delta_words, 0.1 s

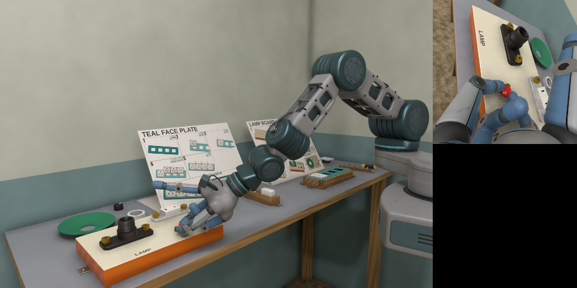R -89 318 714, -78 62 6, 8 0 100, 14, tips 0 -14 156, 124 0 138, 0 20 159, 24 0 99. Base. Camera 374, 0 15 99, 100 2 0

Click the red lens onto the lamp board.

R right 3 up 2 away 1 close 14t500507498i501500500m500494497r500500500
